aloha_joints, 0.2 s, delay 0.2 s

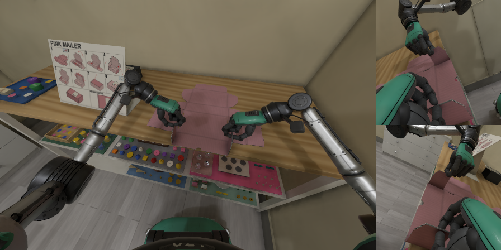R joints 22 45 -11 113 91 -83 -35, 411 -164 50, -15 24 -96, 35 92 17, 0, tips 18 43 103, 19 58 106, 7 45 63, -10 43 56, -22 42 51. L joints 47 20 -27 87 84 -100 -50, 462 57 57, -22 -15 -96, 8 98 -18, 0, tips 19 -45 103, 19 -61 101, 6 -45 63, -10 -43 56, -22 -42 51. Torso joints 240. Base. Head 0 41. Camera 137 0 440, 66 0 -75, 0 -100 0
[0.822, 0.351, -0.468, 1.513, 1.463, -1.741, -0.875, 0.00, 0.019, -0.045, 0.103, 0.019, -0.061, 0.101, 0.006, -0.045, 0.063, -0.010, -0.043, 0.056, -0.022, -0.042, 0.051, 0.383, 0.788, -0.195, 1.965, 1.584, -1.443, -0.612, 0.00, 0.018, 0.043, 0.103, 0.019, 0.058, 0.106, 0.007, 0.045, 0.063, -0.010, 0.043, 0.056, -0.022, 0.042, 0.051, 0.240, 0.000, 0.000, 0.000, 0.001, 0.719]

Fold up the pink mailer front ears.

[0.835, 0.338, -0.474, 1.534, 1.462, -1.753, -0.831, 0.04, 0.018, -0.032, 0.105, 0.017, -0.066, 0.107, 0.006, -0.044, 0.070, -0.010, -0.041, 0.062, -0.021, -0.040, 0.055, 0.383, 0.789, -0.195, 1.964, 1.584, -1.445, -0.612, 0.00, 0.019, 0.049, 0.100, 0.020, 0.049, 0.102, 0.007, 0.045, 0.063, -0.010, 0.043, 0.055, -0.022, 0.042, 0.051, 0.240, 0.000, 0.000, 0.000, -0.002, 0.719]
